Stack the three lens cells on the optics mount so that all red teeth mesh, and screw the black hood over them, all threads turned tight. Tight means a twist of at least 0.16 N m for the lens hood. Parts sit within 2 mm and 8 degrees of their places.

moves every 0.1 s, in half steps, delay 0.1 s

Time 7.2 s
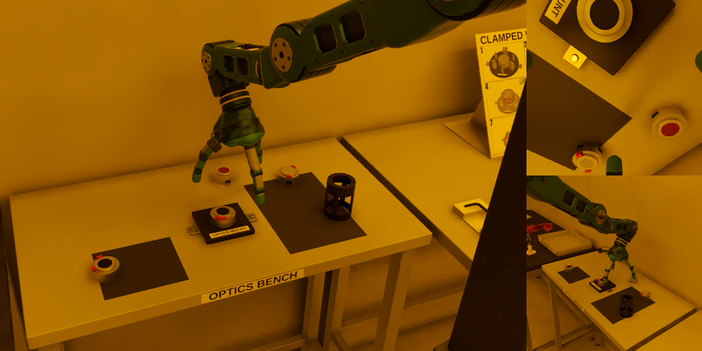C533 R494674512500600500447500585148t500416653i573542653m427542653e520591477

hold
R490498498501494502500t500506500i495497500m505497500
R475496495502482504500t500512500i490494500m510494500
R447492485505462506500t500511500i490494500m510494500
R415486470508440512500t500509500i491495500m509495500
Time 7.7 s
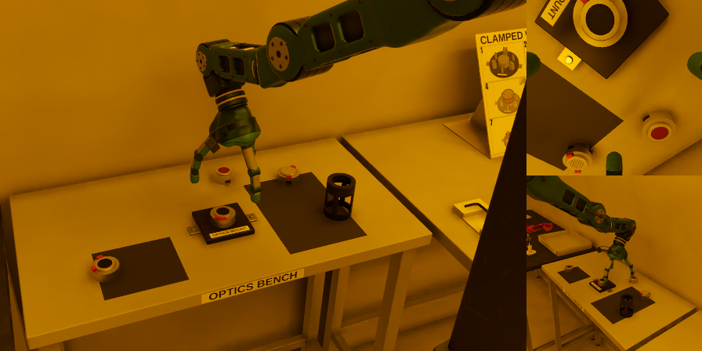C533 R490674511498600501440498580134t500425653i565538653m435538653e518591477

R396482455509424513500t500506500i491495500m509495500
R391478446508416512500t500505500i491495500m509495500
R395476437506414508500t500505500i491495500m509495500
R402472427505414506500t500507500i491495500m509495500
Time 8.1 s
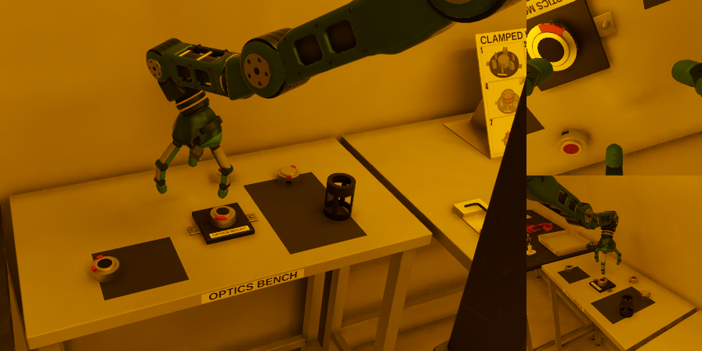C533 R468670501488599503407488536112t500433653i554531653m446531653e509593466

R410470418505414504500t500508500i491495500m509495500
R418470412504414500500t500508500i490494500m510494500
R425468403504414495500t500508500i491495500m509495500
R432464398505414493500t500508500i496498500m504498500
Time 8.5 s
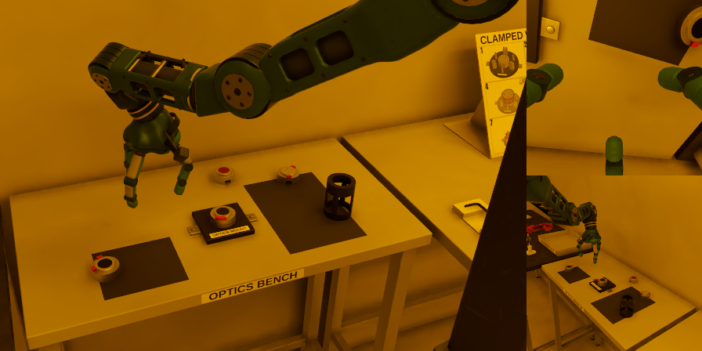C533 R450663484487599498405487473089t500443653i543525653m457525653e500594452

R442462397508416489500t500508500i497498500m503498500
R452460399509418486500t500509500
R468466415508434489500t500504499i491495498m509495498
R481476442505454493500t500515497i478487494m522487494
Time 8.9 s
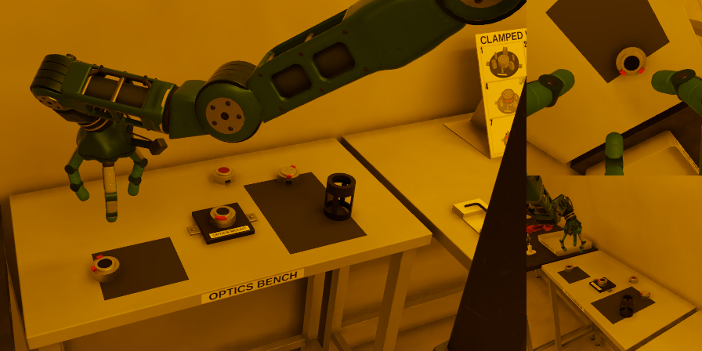C533 R439655462497600498436497423075t500453653i539523653m461523653e494595436

R492488471503476494500t500505499i495497499m505497499
R497496490t500499501i507504502m493504502
hold
Ri508505501m492505501
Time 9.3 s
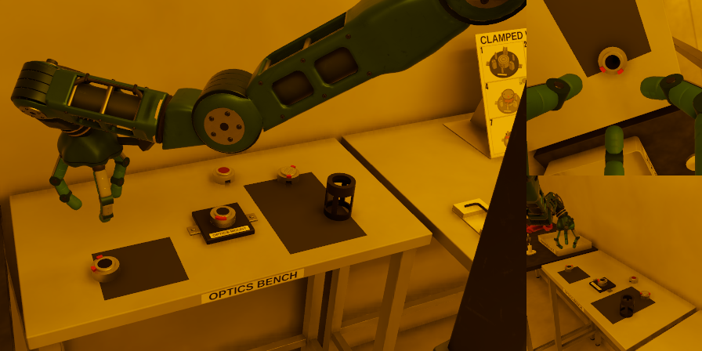C533 R437653456501600501449501414063t500458652i533519652m467519652e493595430

hold
R500504500
R500516500e503520501
R500534500e503538501
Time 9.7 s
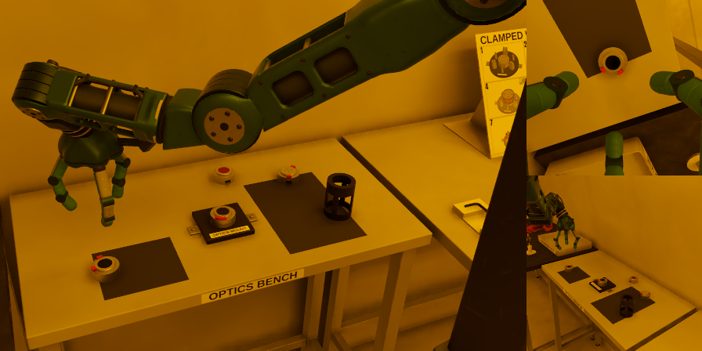C533 R437653456500600500449500414072t500456653i538522652m461522652e493595430

R501548502e503550501
R498556501e502548499
R500556500e502548499
R502550499e502548499
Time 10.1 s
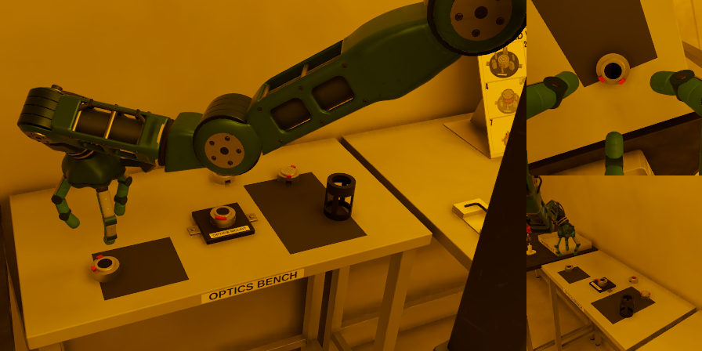C533 R437664456500600500448500414073t500456653i539522652m461522652e493604430

R500546500e502546499
R500544500e502546499
R500534500e502546499
R500518500e504532498
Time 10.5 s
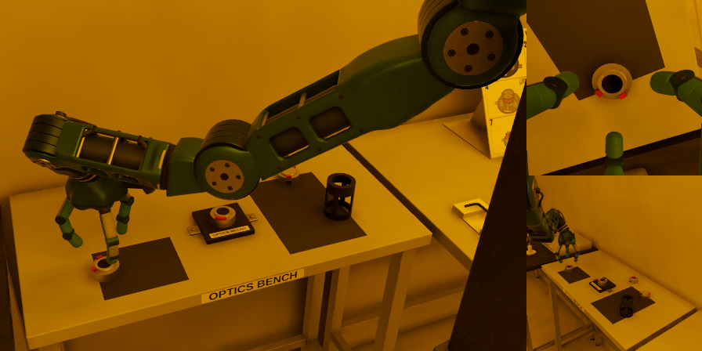C533 R437674456500600500448500414073t500456653i539522652m461522652e493614430

hold
hold
hold
hold
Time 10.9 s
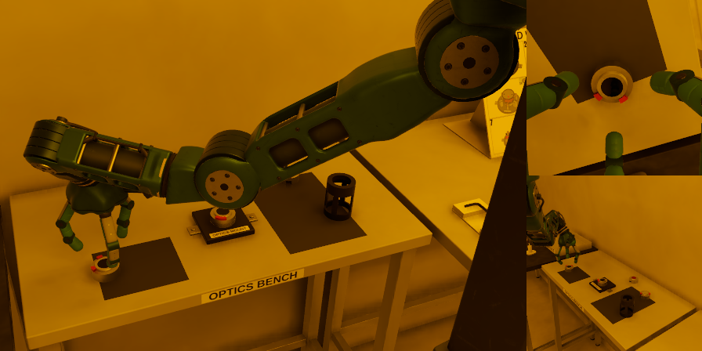C533 R437675456500600500448500414073t500456653i539522652m461522652e493618430

R500506500500498500500t500501500
R497528504500496500500t500506500i496498500m504498500
R496550505498494501500
R497552504t500506500i496498500m504498500
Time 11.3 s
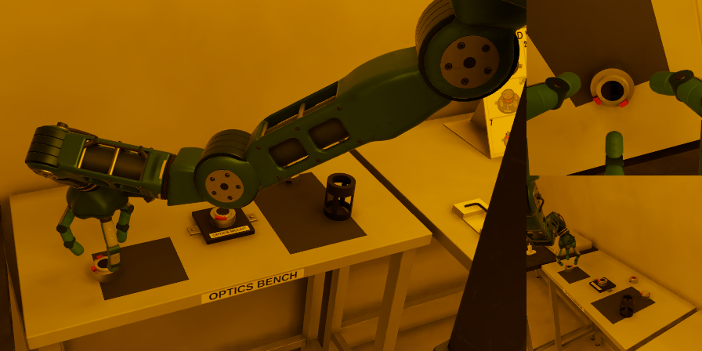C533 R437679457500600500450500413068t500459653i537521652m463521652e493618430

R498544501500498500500t500506500i496498500m504498500
R498530501t500506500i496498500m504498500
R498518501t500506500i496498500m504498500
R500510500t500506500i496498500m504498500
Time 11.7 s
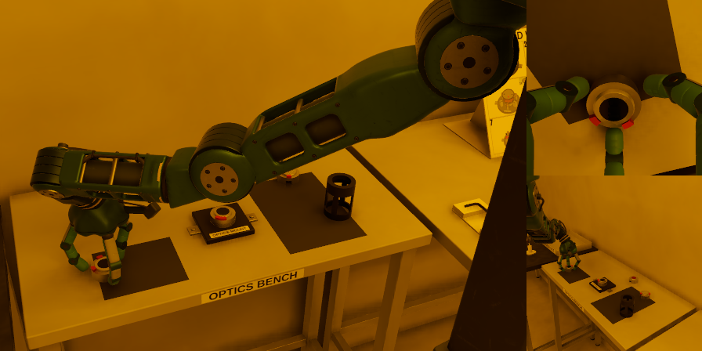C533 R437687457500600500452500413056t500467653i533519652m467519652e492616431

Rt500506500i496498500m504498500
Rt500506500i496498500m504498500
Rt500501499i496498500m504498500
Rt500502499i499499500m501499500
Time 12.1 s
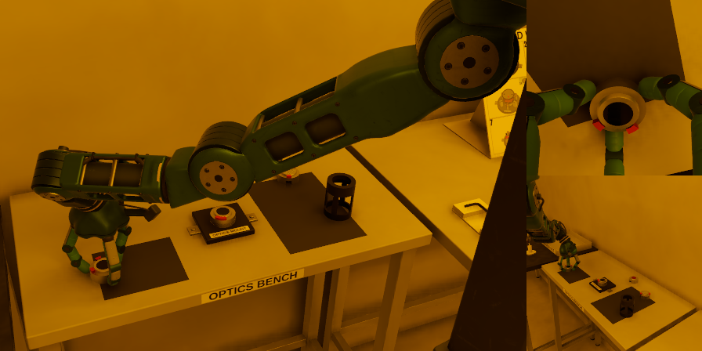C533 R437688457500600500451500413047t500472653i529517653m471517653e491615431

Rt500508497i492495497m509495497
Rt500515495i484491494m516491494
Rt500518492i479488490m522488490
R500498500501500502500t500517493
R501488502504506512500i480488491
R505478504505512522500
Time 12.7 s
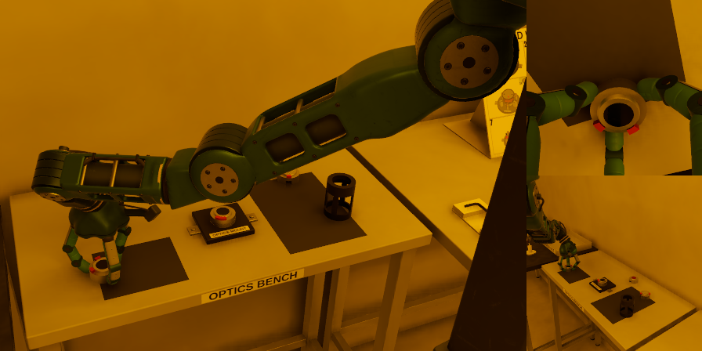C533 R437688457499600500451500413043t500475652i527516652m472516652e492616431

R507472505508514528500
R509462509507522535500
R511446512506538546500
R514436518502550555500
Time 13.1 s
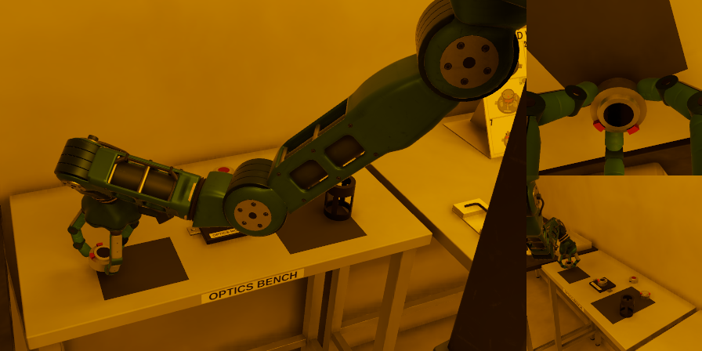C533 R437681459477597507440491420043t500475652i527516652m472516652e503629429

R515436521496558563500
R518442527488566572500
R519458528480570574500
R520480530469570566500
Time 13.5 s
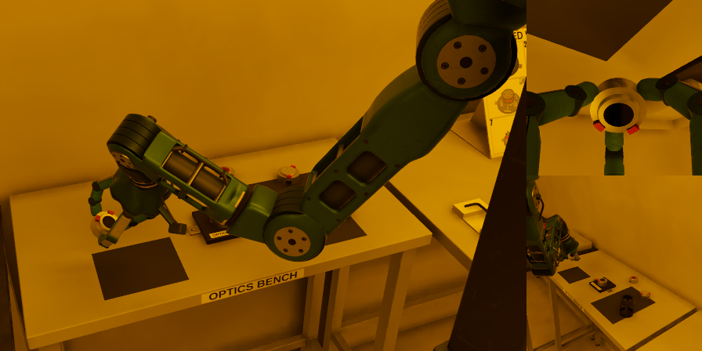C533 R440668464440577521424454454043t500475652i527516652m472516652e518640429

R519496533460564557500
R519502533453560549500
R521502532449558540500
R523500531445556533500
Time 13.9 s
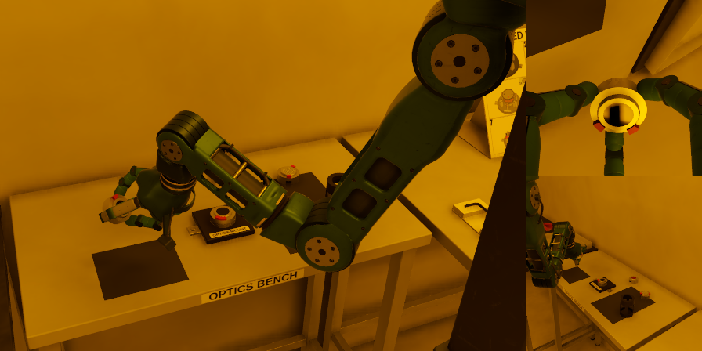C533 R444666471426559533440420507043t500475652i527516652m472516652e531645430

R525498532442556528500
R527500531439556522500
R529500530437558517500
R528498528436558511500
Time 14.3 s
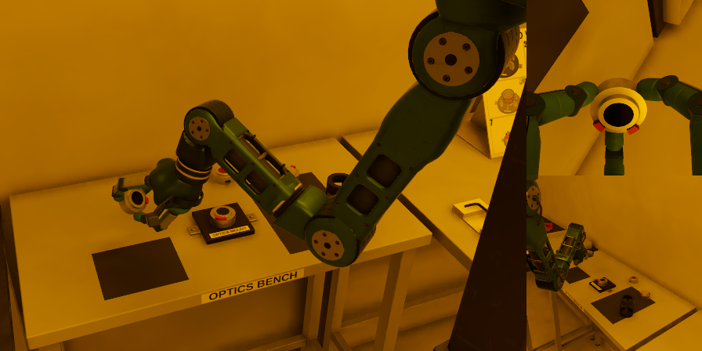C533 R449666477430561538469427560043t500475652i527516652m472516652e535646434

R531496529434562503500
R531496529432566495500
R533498528431572484500
R533498526433576474500
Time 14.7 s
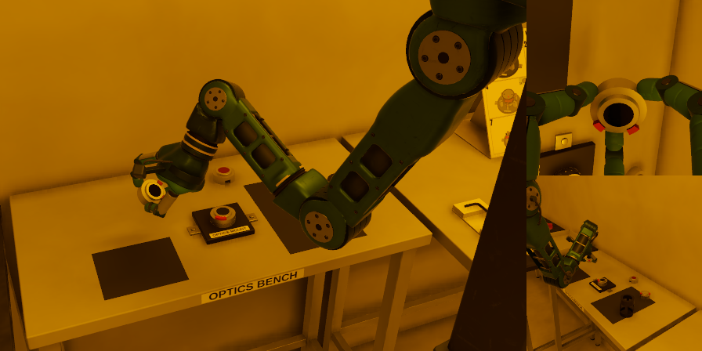C533 R456666483448578533507465594043t500475652i527516652m472516652e533644441

R535496525434580469500
R538498525441584465500
R541498522452586468500
R544498520462588475500
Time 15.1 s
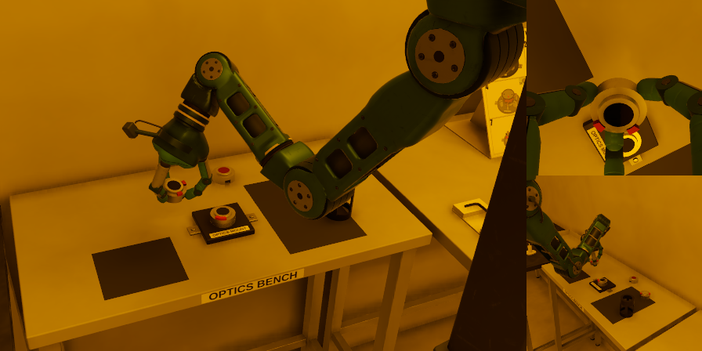C533 R464666488483598513557499582043t500475652i527516652m472516652e527638452

R545498517475590482500
R546500515485590488500
R548502514493588495500
R549504513497588499500
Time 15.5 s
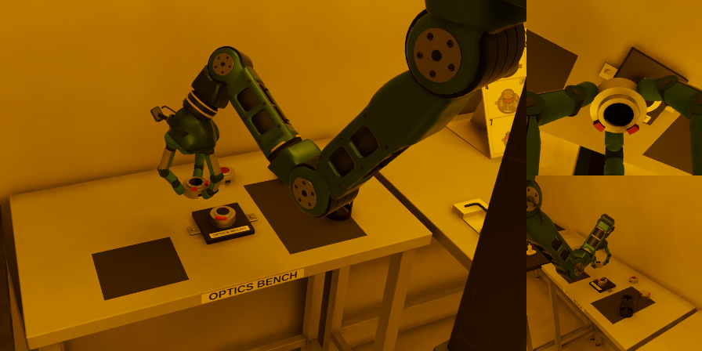C533 R474666492499600501595500530043t500475652i527516652m472516652e530638454

R548508511500588500500
R546512510500584500500
R538512508500570500500
R525508505500550500500
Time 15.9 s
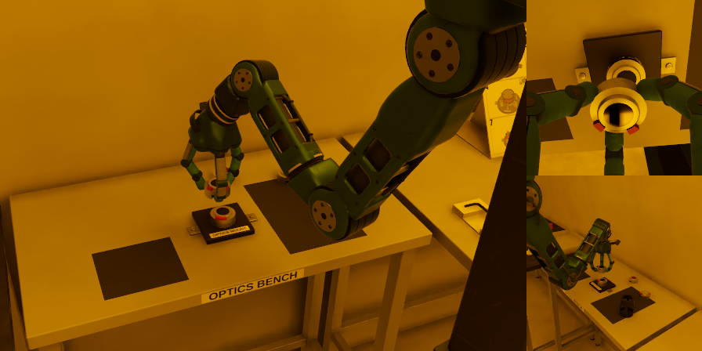C533 R484668495499600500595501469043t500475652i527516652m472516652e537644447

R513506503501528497500
hold
hold
R500500500500500500500
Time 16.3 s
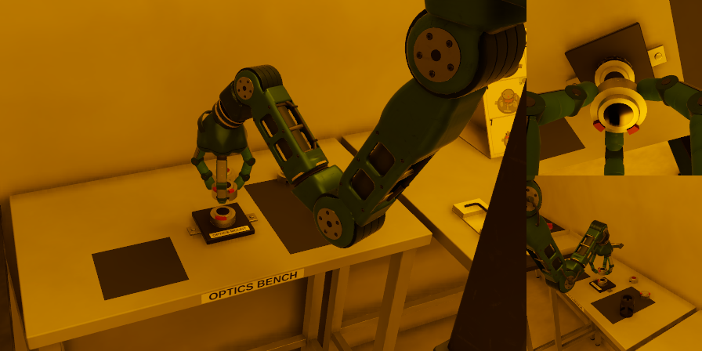C533 R487669495500600500588500453043t500475652i527516652m472516652e539645444

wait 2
R498518501
R496538502500502500500
R496544502
R498536501500502500500
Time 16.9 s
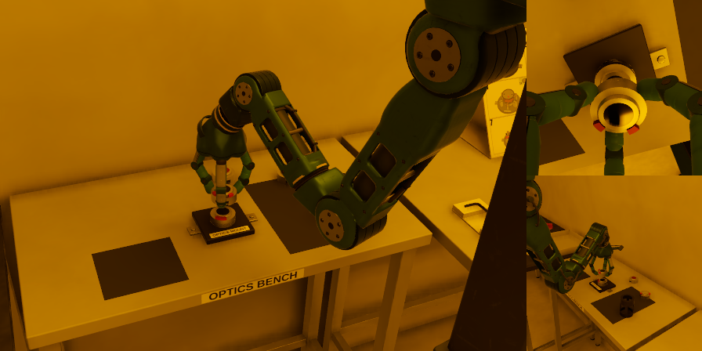C533 R486673495500600500588500452043t500475652i527516652m472516652e540646443

R500528500
R500520500
R500514500t500515494i479489491m521489491
R500510500
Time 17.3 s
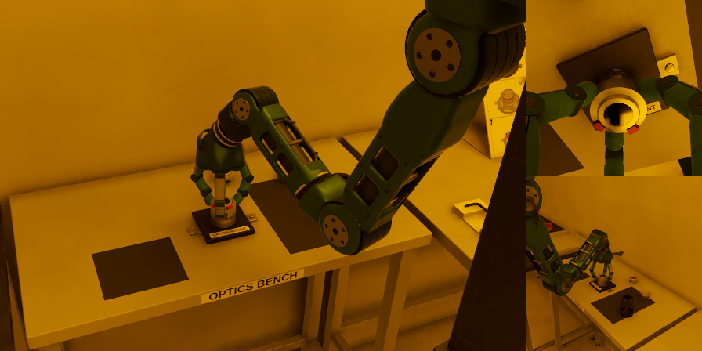C533 R486680496500600500587500451043t500475652i527516652m472516652e541647441

Ri479489491m521489491
Ri479489491m521489491
Ri479489491m521489491
Ri479489491m521489491
Rt500512496i484492494m516491494
Rt500504499i494497499m506497499
R500498500t500499500i501500500m499500500
Rt500499500
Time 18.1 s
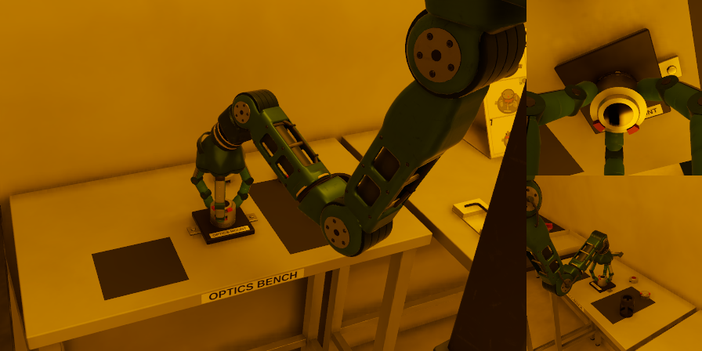C533 R486681496500600500587500451044t500474652i528516652m472516652e542647441

R500494500t500499500i501501500m499501500
R500478500t500498500i502501500m498501500
R500458500t500493500i505503500m495503500
R503450505498490501500t500486500i509505500m491505500
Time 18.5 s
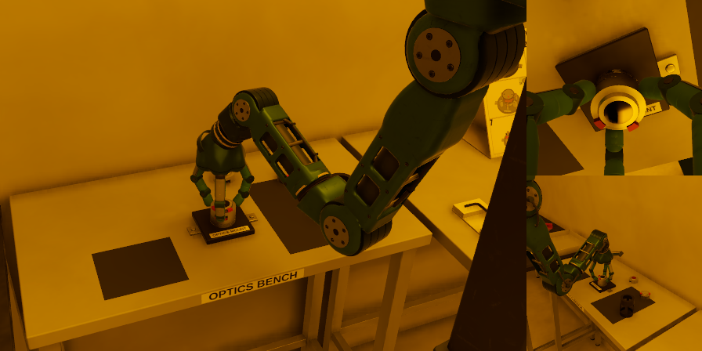C533 R486679496500600500587500451049t500472653i530517652m470518653e541647441

R507454510498474501500t500486500i509505500m491505500
R515472519500450500500i505503500m495503500
R523492527502428499500m499501500
R527502531503416501500
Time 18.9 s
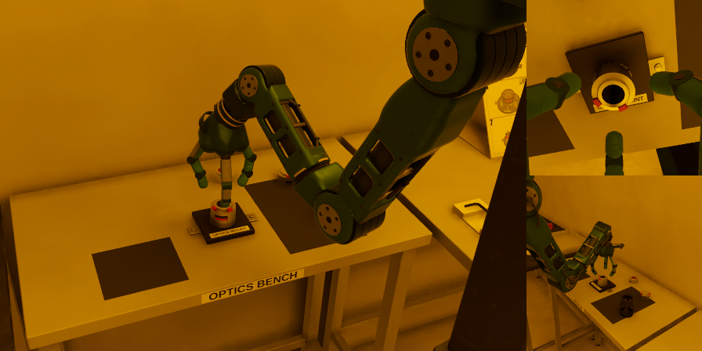C533 R487670498500600500595500469072t500457653i538522652m461522653e540644446

R528504533509412504500
R528504533520412508500
R529504530532412510500
R530506527551412512500
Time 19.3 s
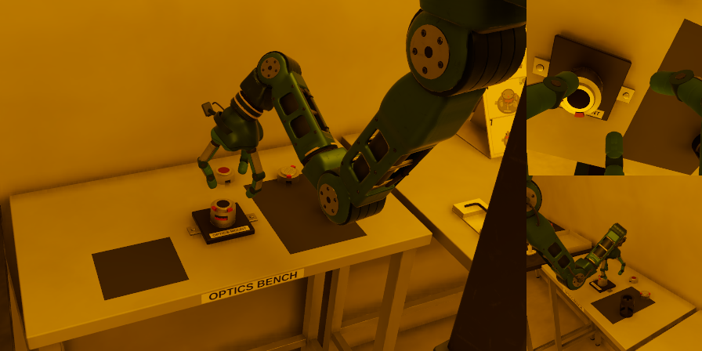C533 R493671505496600507595502531073t500456653i538522652m461522653e541642454

R530506527566414511500
R530506527576418503500
R528506528580422493500
R526508529577428478500
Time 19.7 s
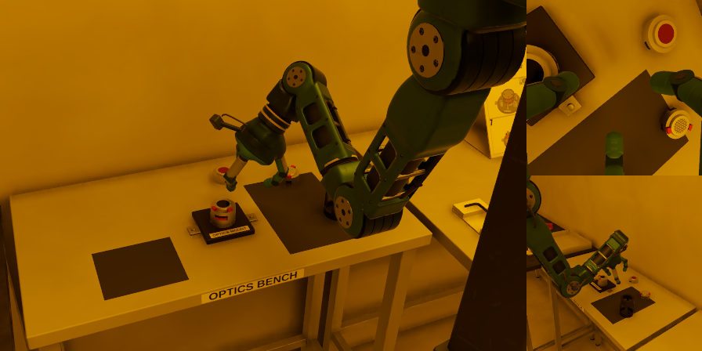C533 R499671511475588540560482578073t500456653i539522652m461522653e548646447

R525506532573434467500
R525506532565438455500
R525504530556442446500
R525504530545444439500
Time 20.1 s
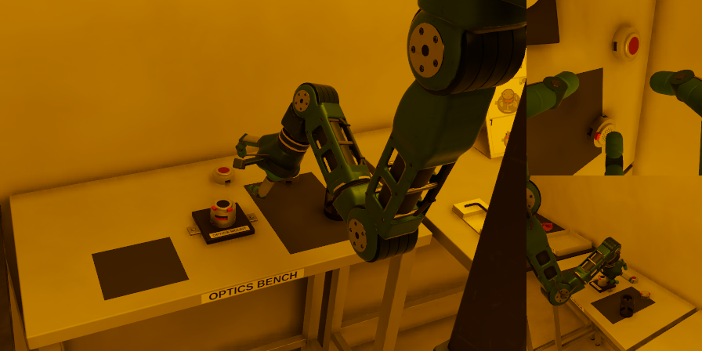C533 R505672519464566566511433573073t500456653i539522652m461522653e552649438

R525504532534446431500
R525502535522446425500
R525502535510444423500
R523502535496440423500
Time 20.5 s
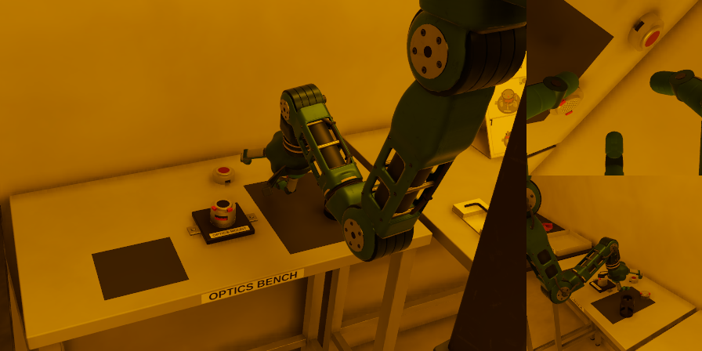C533 R510673525466565568450426546073t500456653i539522652m461522653e549648440

R524502537483436423500
R525500539468428424500
R524500537455424431500
R524500537450420443500
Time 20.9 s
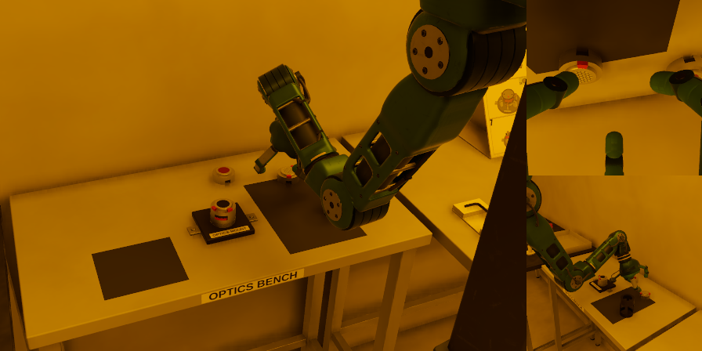C533 R515674533480586547406470514073t500456653i539522652m461522653e541642454

R525502535450422456500
R520502526458440472500
R512502514468462483500
R505502504483482493500
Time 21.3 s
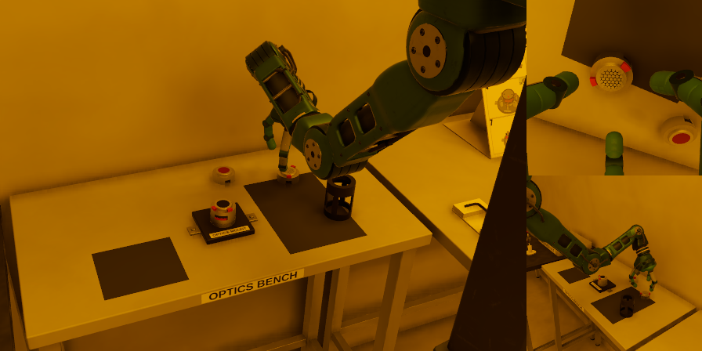C533 R520675539497600508406499467073t500456653i539522652m461522653e535630470

R500500500495494498500
hold
hold
R500526500500500500500t500503500i498499500m503499500
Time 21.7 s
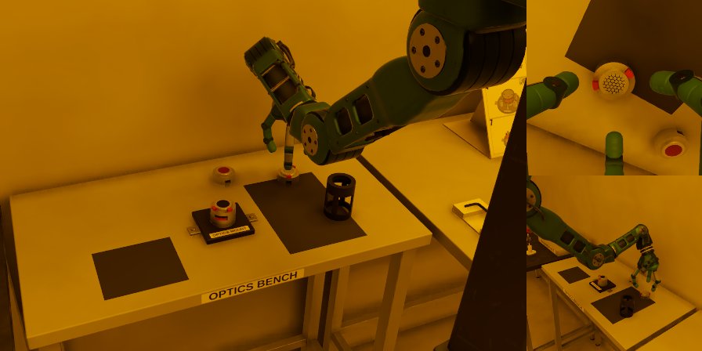C533 R521675539500600500409500459073t500456653i539522652m461522653e534627473

R500552500t500505500i496497500m504497500
R500556500t500505500
R500544500t500506500i496497500m505497500
R500530500t500506500i496497500m505497500
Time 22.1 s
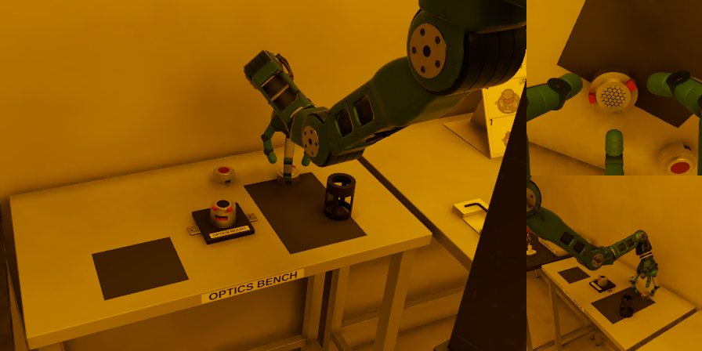C533 R521683539500600500409500459065t500460653i536521653m464521653e534627473

R500518500t500506500i496497500m505497500
R500508500t500506500i495497500m505497500
Rt500506500i496497500m505497500
Rt500506500i496497500m505497500
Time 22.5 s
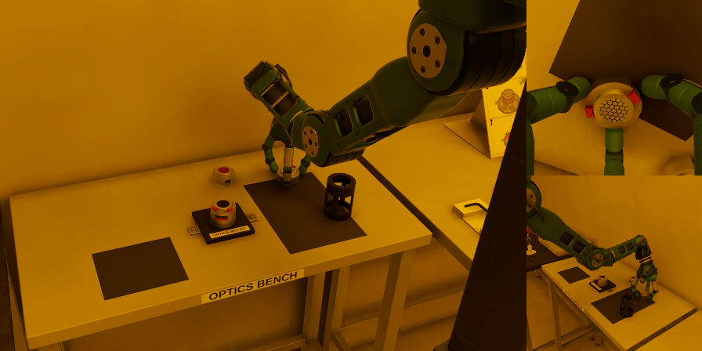C533 R521688539500600500409500459052t500467653i531518653m470517653e534627473

Rt500501500i496497500m501500500
Rt500504499i496498499m505497499
Rt500510496i488493495m513493495
Rt500517494i481489492m520488491
Rt500518493i479488491m522487490
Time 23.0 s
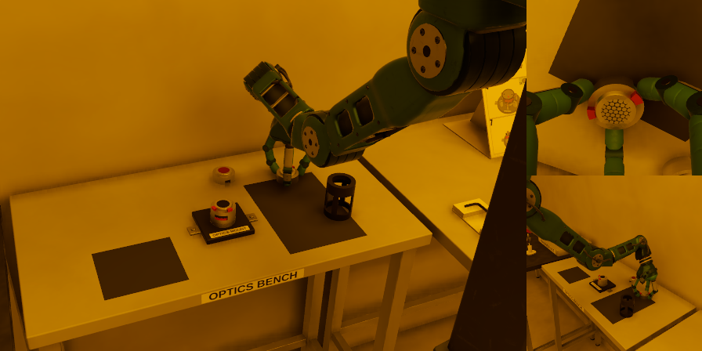C533 R521688539500600500409500459045t500471653i527516653m473516653e534627473

R499496498500498500500t500517493
R492484488500494500500
R479468473500488500500
R457448448500478500500
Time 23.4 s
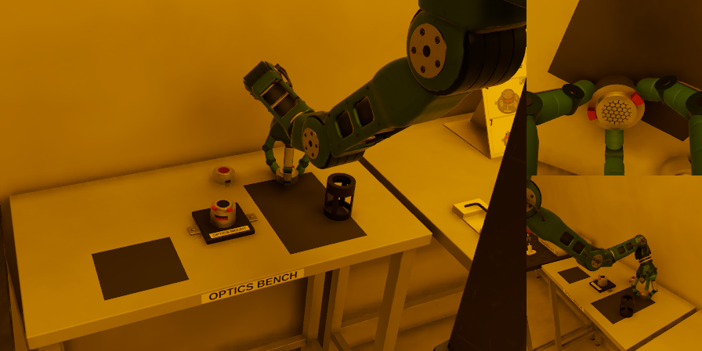C533 R520687538500600500410500457044t500472652i527516652m473515652e534628472

R440432427500468500500
R430426412500462500500
R427430407500462500500
R427442407498460501500
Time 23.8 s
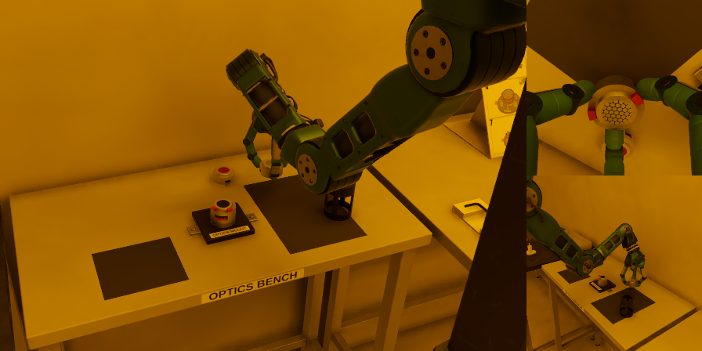C533 R509674525500600501420500439044t500472652i527516652m473515652e532635461

R426458410497460499500
R429478411497460499500
R433492418500464500500
R449500436498472501500
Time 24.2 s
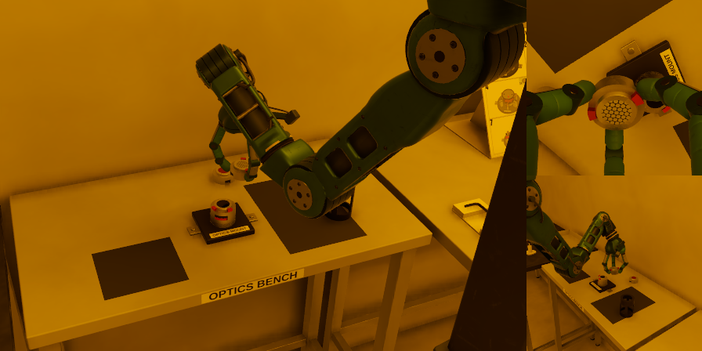C533 R494664505500600500441500419044t500472652i527516652m473515652e527638451

R468500460498482501500
R486500482
hold
hold
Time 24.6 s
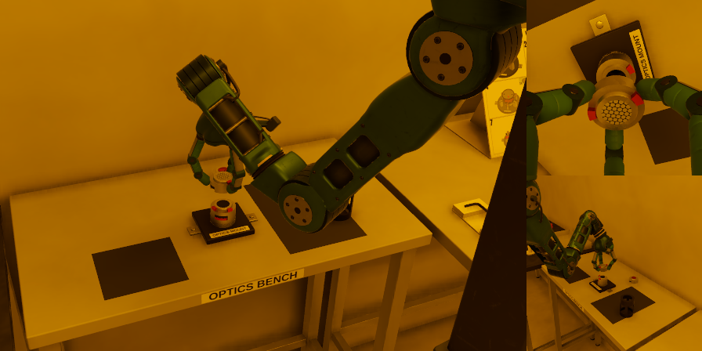C533 R487664495500600500453500412044t500472652i527516652m473515652e525639445

hold
hold
R500518500
R501538502
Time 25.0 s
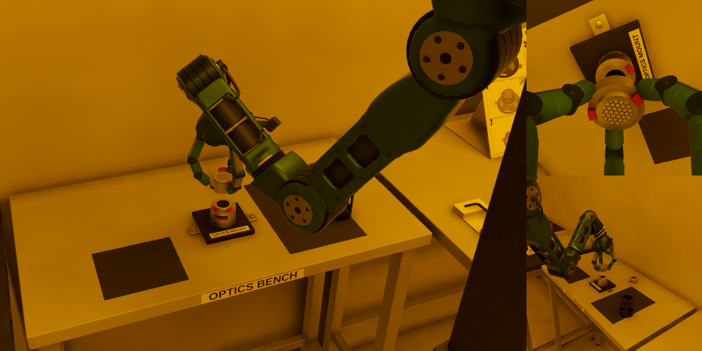C533 R487664495500600500453500412044t500472652i527516652m473515652e525639445

R503544501
R501536502
R500528500
R500520500
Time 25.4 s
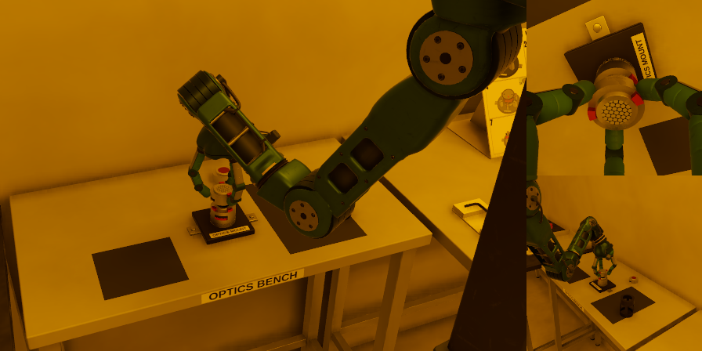C533 R487672496500600500453500412044t500472652i527516652m473515652e527641444

R500512500
R500508500t500516494i479489491
hold
R500502500
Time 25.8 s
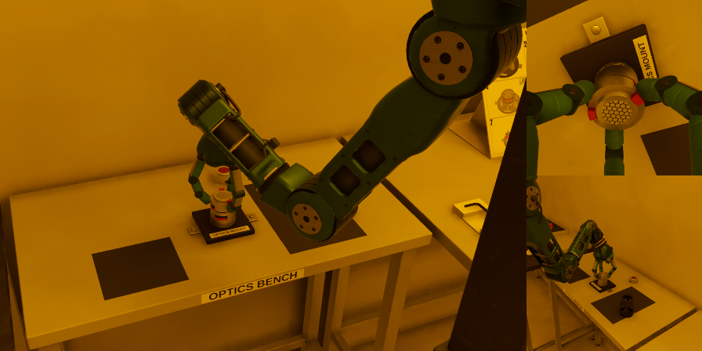C533 R487676496500600500453500412044t500472652i527516652m473515652e528642443

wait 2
Rt500508497i489494496m511494496
R500498500t500501500i499500500m501500500
Rt500499500i501500500m499500500
R500494500t500499500i501501500m499501500
R500476500t500498500i501501500m499501500
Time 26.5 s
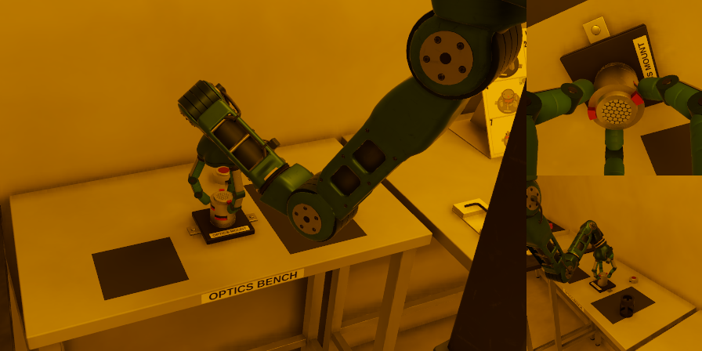C533 R487676495500600500453500412048t500470653i529517653m472516653e528642443

R501458502t500498500i502501500m498501500
R500450513500496500500t500491500i507504500m493504500
R500454534500488500500t500487500i510506500m490506500
R497478564500476500500i507504500m492504500
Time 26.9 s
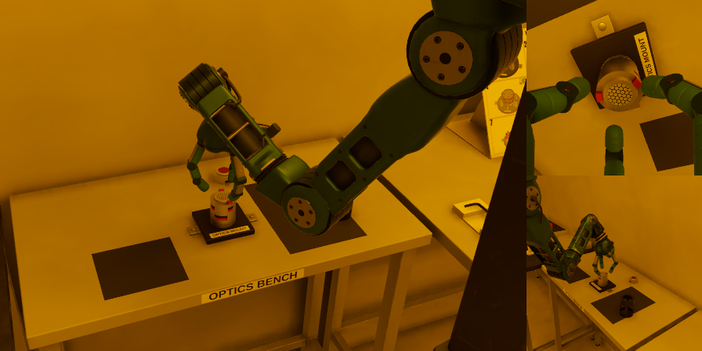C533 R487667497499600500455500411058t500464653i533519653m467519653e526640445

R496504592499466498500
R497522607500462500500
R496530615501460502500
R497532612503460501500
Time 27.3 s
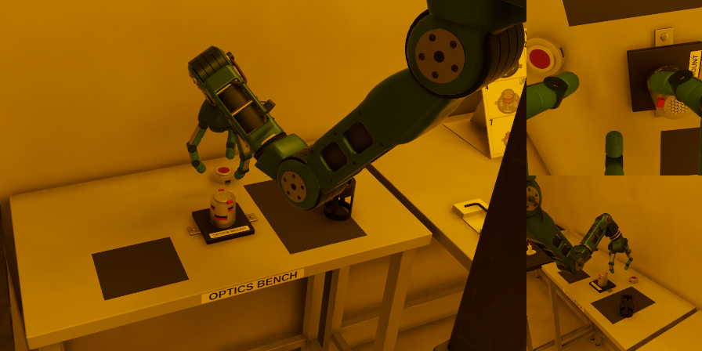C533 R486668517500600499478499402072t500456653i538522653m462522653e525635454

R498530605503462501500
R497526578503470501500
R498520548501482502500
R499512523501490502500
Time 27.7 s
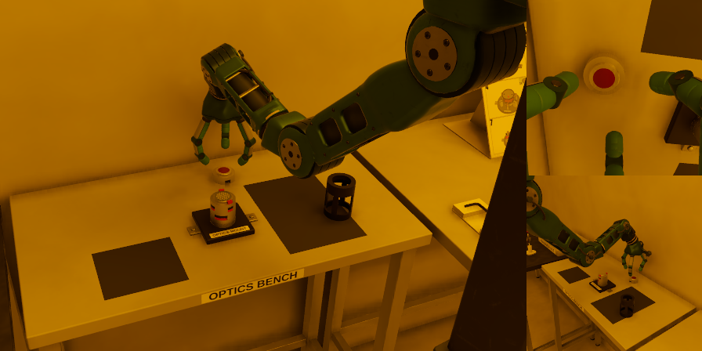C533 R485674536501600499502499400072t500456653i538522653m462522653e525628466

hold
hold
hold
R500500500502510499500
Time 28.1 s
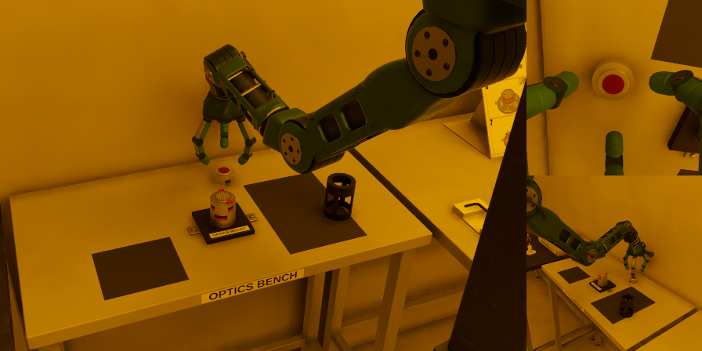C533 R485675537500600500505500400072t500456653i538522653m462522653e525627468

R500500500502522499500
R498500501500540500500
R497500499500554500500
R500500500500562500500
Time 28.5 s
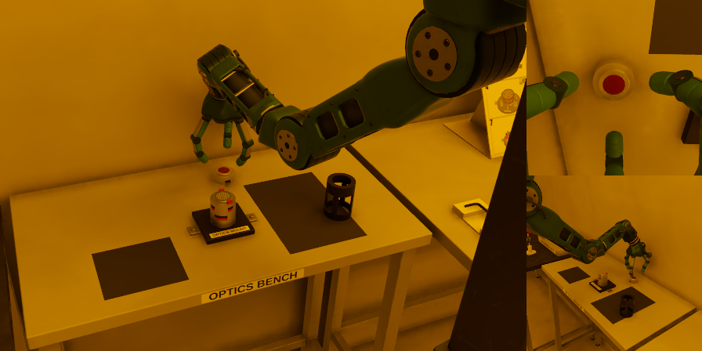C533 R485675538500600500484500401072t500456653i538522653m462522653e523625468

R500498500500562500500
R500498500500548500500
R500500500500530500500
R500500500500514500500
